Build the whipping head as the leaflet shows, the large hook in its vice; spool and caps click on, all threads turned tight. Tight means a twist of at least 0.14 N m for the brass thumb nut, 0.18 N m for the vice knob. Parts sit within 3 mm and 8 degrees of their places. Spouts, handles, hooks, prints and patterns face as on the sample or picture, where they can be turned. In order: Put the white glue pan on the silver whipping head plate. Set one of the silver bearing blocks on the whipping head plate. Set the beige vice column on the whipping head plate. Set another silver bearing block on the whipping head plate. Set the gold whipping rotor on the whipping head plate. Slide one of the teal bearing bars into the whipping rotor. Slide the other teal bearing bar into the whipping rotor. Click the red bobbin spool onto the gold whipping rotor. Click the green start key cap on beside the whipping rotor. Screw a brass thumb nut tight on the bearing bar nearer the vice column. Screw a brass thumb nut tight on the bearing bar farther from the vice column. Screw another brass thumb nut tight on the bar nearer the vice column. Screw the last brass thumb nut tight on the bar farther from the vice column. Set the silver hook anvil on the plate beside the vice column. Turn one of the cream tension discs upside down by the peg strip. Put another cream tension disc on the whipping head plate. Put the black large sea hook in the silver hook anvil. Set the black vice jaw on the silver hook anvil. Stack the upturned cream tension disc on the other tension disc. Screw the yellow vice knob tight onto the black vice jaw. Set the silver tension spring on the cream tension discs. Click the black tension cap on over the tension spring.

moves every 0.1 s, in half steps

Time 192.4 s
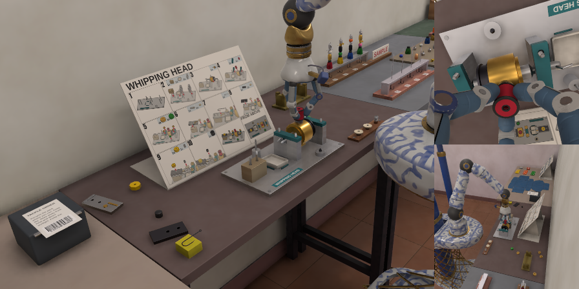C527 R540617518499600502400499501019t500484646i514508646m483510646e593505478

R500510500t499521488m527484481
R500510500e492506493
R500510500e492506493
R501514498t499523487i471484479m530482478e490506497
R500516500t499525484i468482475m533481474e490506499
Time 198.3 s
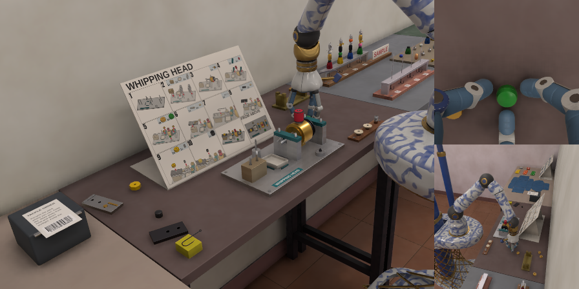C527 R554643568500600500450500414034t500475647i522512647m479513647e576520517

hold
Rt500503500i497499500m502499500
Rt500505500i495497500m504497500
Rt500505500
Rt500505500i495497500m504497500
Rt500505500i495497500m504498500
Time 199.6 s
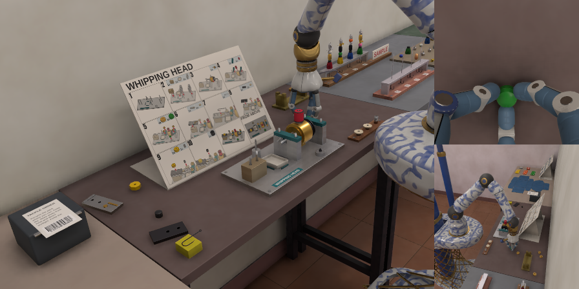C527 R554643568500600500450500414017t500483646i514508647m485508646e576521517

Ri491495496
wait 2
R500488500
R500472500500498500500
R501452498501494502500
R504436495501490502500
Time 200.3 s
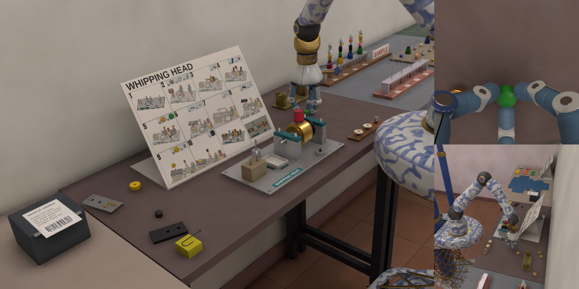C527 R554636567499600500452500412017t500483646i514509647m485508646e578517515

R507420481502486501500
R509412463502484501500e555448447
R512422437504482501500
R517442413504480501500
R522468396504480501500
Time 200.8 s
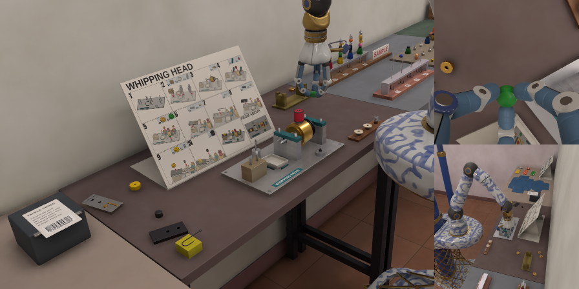C527 R557617553497600504466502406017t500483646i514509647m485508646e595504502

R520486387502480501500
R515496384502480501500
R504500385502480501500
R492502385502480501500
R478504390502482501500i492494495
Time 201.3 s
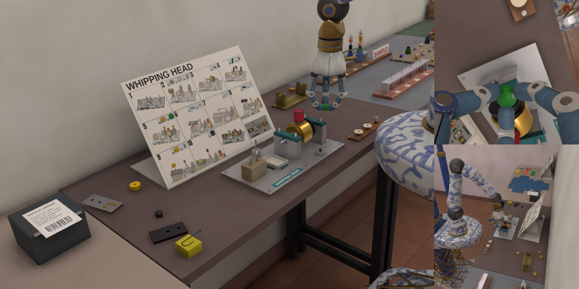C527 R558617523495600506483505402017t500483646i514509647m485508646e613497494

R470522402502482501500
R469544418501482502500
R476562445501484502500
R487564471502488501500e437520473
R495554490500490500500e445518480
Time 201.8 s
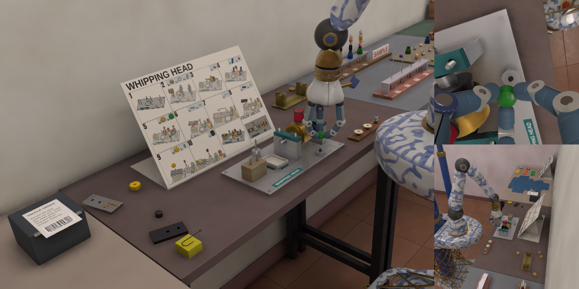C527 R553629508494599508497508400017t500483646i515508646m485508646e604500488

R499538498499492502500
R500520500
hold
hold
hold
R502502501
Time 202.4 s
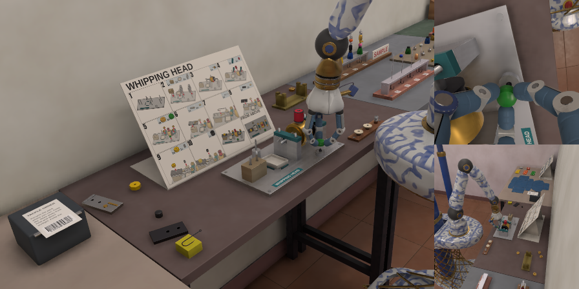C527 R552633508492599508499508400017t500483646i515508646m485508646e599502487

R502506501
R500508500
R500508500
R500510500
R500510500
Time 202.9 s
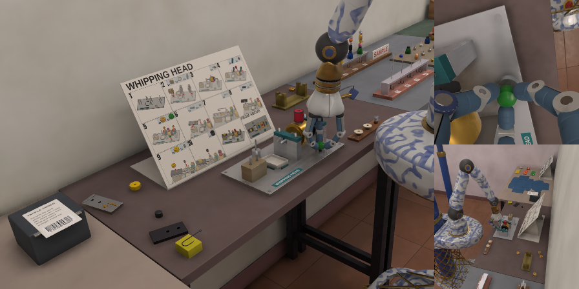C527 R553635508493599508499508400017t500483646i515508646m485508646e597503487

R500510500
R500508500
R500510500
R500510500
R500508500
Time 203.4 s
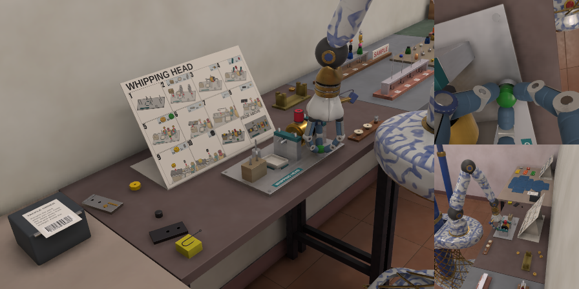C527 R553638508493599508499508400017t500483646i514508646m485508646e594504487

hold
hold
R500506500t500510496i489493495m511495495
R500510500t500519490i478486486m522488486
R500512500t500529482i467480474m533482474
R500514500t500530480i465479471m534481471
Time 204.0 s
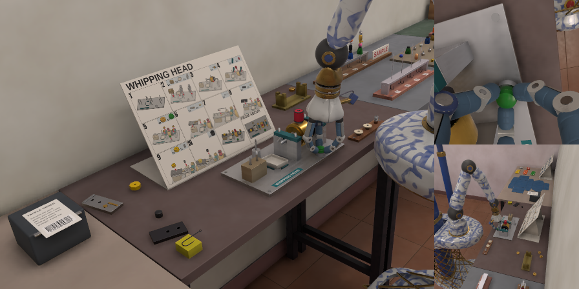C527 R552638507492599508499508400015t500484646i514508645m486507645e593504487

Ri465480470
Rt500529481
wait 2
R500504500t500524486i470483478m529485479
R502496501t500519490i475486484m524488485
R502494501t500516492i478488487m520490488
Rt500514493i481489489m517491490
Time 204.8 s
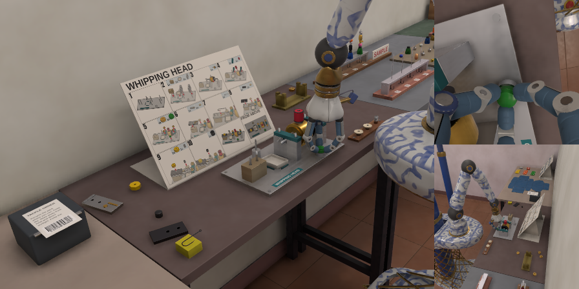C527 R553638508493599508499508400016t500484646i514508646m486507645e594504487

Rt500512494i484490491m515492491
Rt500511495i485491492m514492492
R500498500t500508497i489494495m510494495
Rt500503499i496498499m504498499
Rt500500499i500500499m500501500
Rt500499499i501500499m499501499
Rt500499499i501501499m499501499
Rt500498500i501501500m499501500
Rt500497500i502502500m498501500
Ri502501500
Rt500498500i502501500m498501500
Rt500498500i502501500m498502500
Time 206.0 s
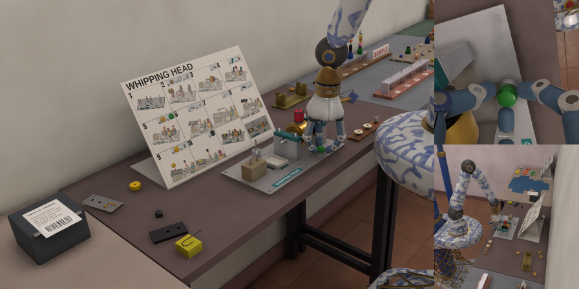C527 R553638508493599508499508400025t500479646i518511646m482510646e594504487

Rt500498501
Rm499501501
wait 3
R500482500
R501460502
R502436507
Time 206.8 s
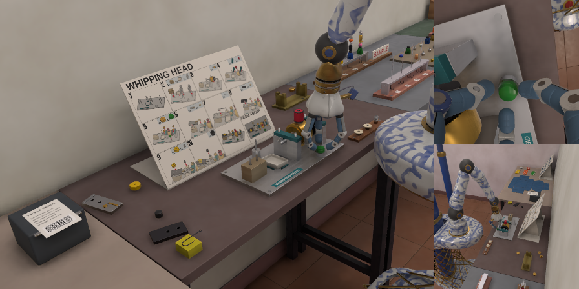C527 R553634508492599508499508400029t500477647i519511646m480511647e598502487

R504420516502500501500
R510418538
R518426561t500498500i503501501m498501500
R521452585501502498500t500496500i504502501m496502500
R521476600499506498500
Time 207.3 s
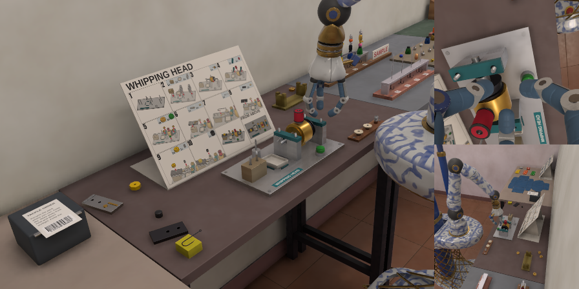C527 R556616519492599508499508400033t500475647i521512647m479512647e616497493

R516494609497512497500i502501500
R508500610496520499500
R499500610496524499500e432518514
R491500610497524497500
R485500610499522498500
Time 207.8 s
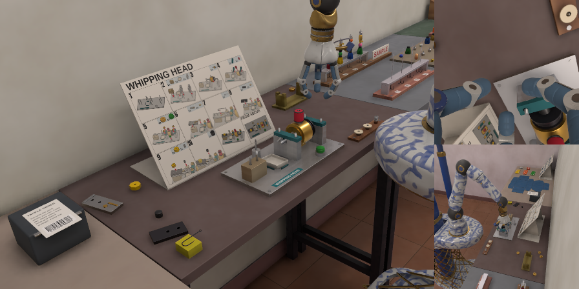C527 R557615548495600505483504402038t500473647i523513647m477513647e602501498

R481502609499522498500
R480508607496522499500
R478520604496524499500
R479542594497524497500
R482562578499522498500e433566558
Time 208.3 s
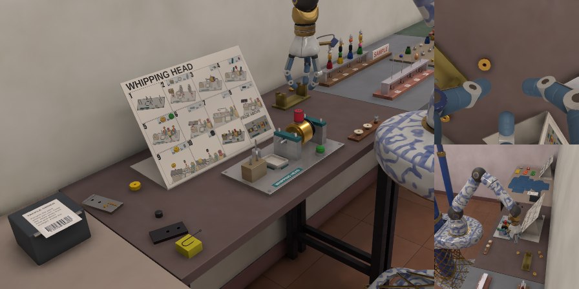C527 R552619575498600501463501407038t500473647i523513647m477513647e583513512

R487576552498520499500
R493576531498518499500
R496562513500514500500
R497544503500510500500
R500522500
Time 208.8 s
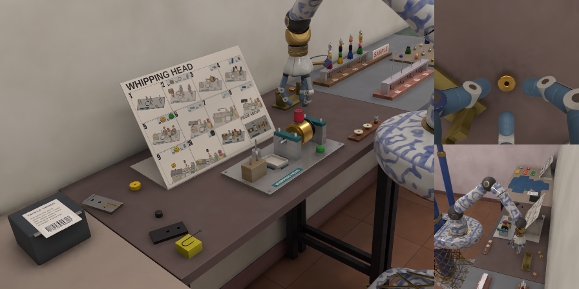C527 R550636583500600499450499413038t500473647i523513647m476513647e574525522

R500506500502502501500
hold
hold
R502514501
R502526501
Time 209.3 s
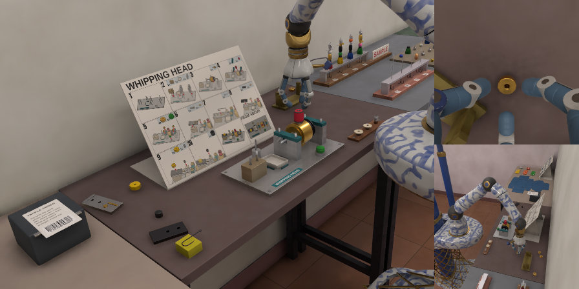C527 R550638583500600500449500414038t500473647i523513647m476513647e573526522

R502530501
R500524500
R502514499
R500506500
R500502500
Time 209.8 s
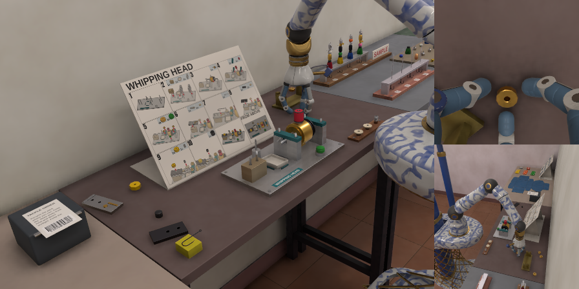C527 R550643583500600500449500414038t500473647i523513647m476513647e572528524

Rt500503500i497499500m503499500
Rt500505500i496498500m505497500
Rt500505500i496497500
Rt500505500i496497500m505497500
Rt500505500i496497500m505497500
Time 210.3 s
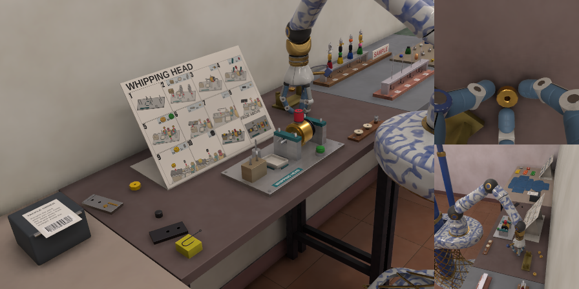C527 R550643583500600500449500414028t500478647i519511647m481511647e572528524

Rt500505500i495498500m505497500
Rt500505500i495498500m505497500
Rt500505500i495498500m505497500
Rt500502499i498499499m502499499
Rt500505497i494496496m507497496
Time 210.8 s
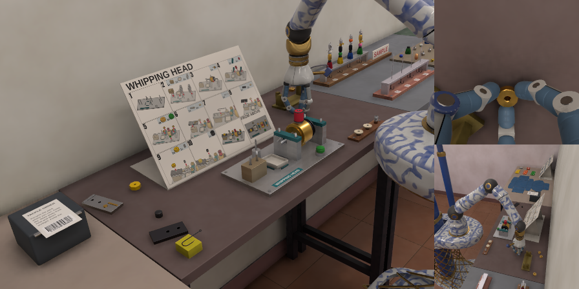C527 R550643583500600500449500414019t500483647i516509647m485508647e572528524

Rt500508496i489494494m511494494
Rt500509496i488493494m511494494
hold
hold
R500488500e496498493
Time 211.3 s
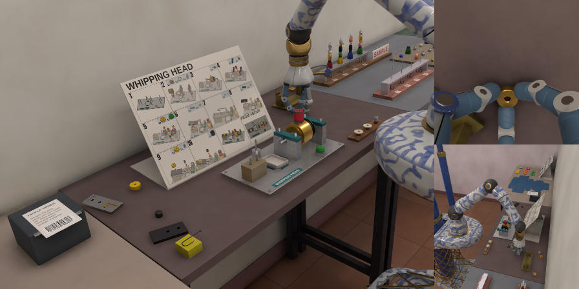C527 R550643583500600500449500414016t500484646i515509646m486508646e572528524

R500474500500504500500
R500454500500516500500
R501438498498528499500
R502420501500538500500
R499408496501544498500
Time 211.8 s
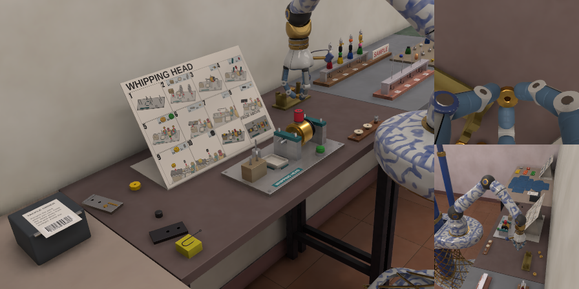C527 R550627583500600500432500427016t500484646i515509646m486508646e574523519

R496400484501550498500e515468454
R490400470498554499500e516470446
R482412447498554499500
R474432424498554499500
R468458408501554498500
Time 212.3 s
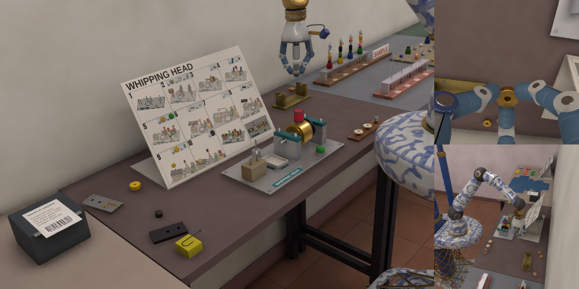C527 R546606570499600500406500467016t500484646i515509646m486507646e579514504

R465478398499554498500e510484424
R464494394498554499500e505492424
R462500393498554499500
R464500394498556499500
R465500396499556498500
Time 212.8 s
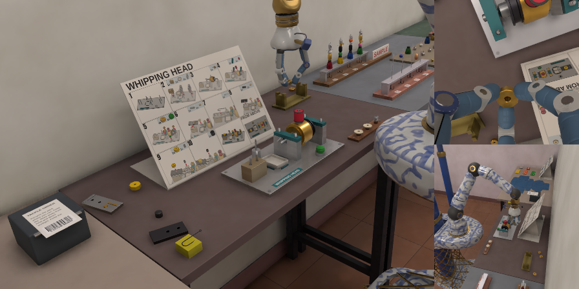C527 R536604542500600500401500515016t500484646i515509646m486507646e582511485

R463504396500554500500e504508428
R463510396500554500500e500516427
R466522403500552500500e496522434
R472536417498550499500m511496495e489528443
R480548440498542499500
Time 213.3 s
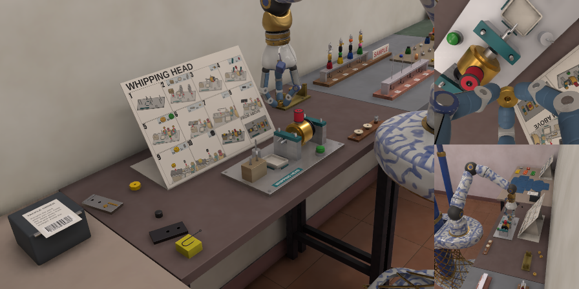C527 R528610518501600500419500558016t500484646i515509646m487508646e582515467

R486552461500534500500
R493544481500526500500
R498534491500518500500
R500518500
R500506500498502501500
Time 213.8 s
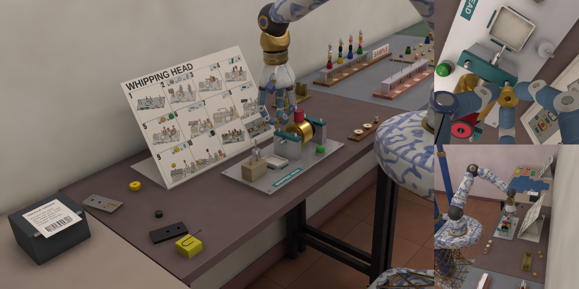C527 R527619514501600501430500571016t500484646i515509646m487508646e578521462

hold
hold
hold
R502504501
R502508501
R502508501502500501500
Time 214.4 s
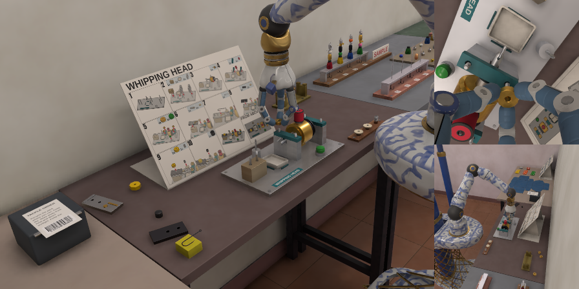C527 R527619514500600500430501571016t500484646i515509646m487508646e578521463

R499508502
R499508502
R500510500
R502510501
R502508501
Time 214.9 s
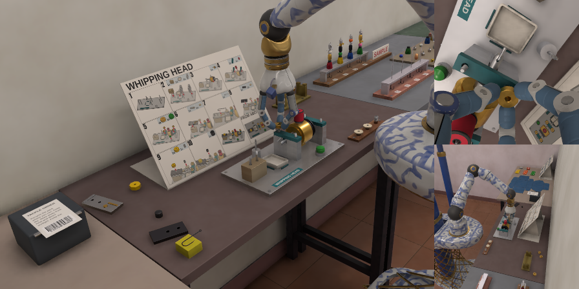C527 R527622514500600501430500571016t500484646i515509646m487508646e577522462

R500508500
R500508500
R500506500
hold
hold
R499500502500498500500t500504498i494497497m505497498
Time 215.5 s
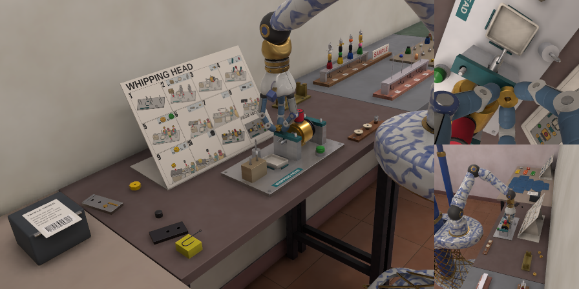C527 R527624514500600501430500571016t500484646i515508646m487508646e576522462

R499500502500494500500t500501500i499500500m501500500
R500500500500490500500t500499500i501500500m499501500
R498500499500492500500t500499500i501501500m499501500
R491500495500516500500t500498500i502501500m498502500e493512488
R485498485498540499500t500497500i502501500m498502500e490520478
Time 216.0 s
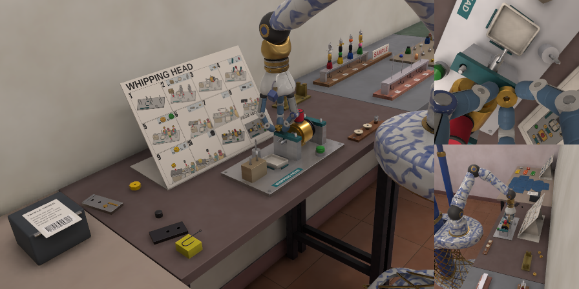C527 R526623514500600500429500571022t500481647i517509647m484509647e576523462

R499498468500534500500t500495499i503502500m495503499
R517500455500516500500m498502499
R520500452m501498498
R506500458t500499500i501501500m505494497
R487502482m507495497
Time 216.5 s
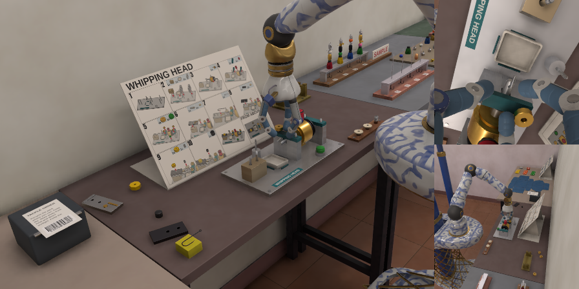C527 R528623504500600500442500581033t500476646i520511647m477513647e580522456

R473502507m503498500
R466502530
R464500544e463520527
R475500551m498509503e469516527
R493502546499498502500m492514506e481508524
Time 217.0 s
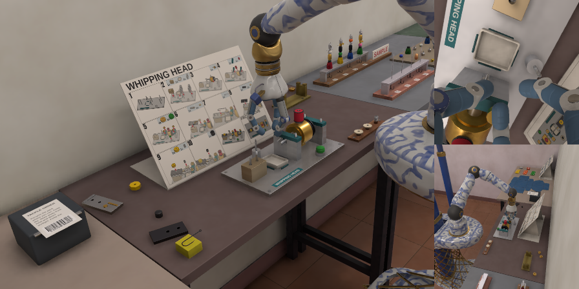C527 R520623510501600500442500581023t500476646i520512647m489502642e573526460

R516502523m488515507
R530498496m494508503
R534498470m500501500
R533500457m501497499
R522500452m502495498
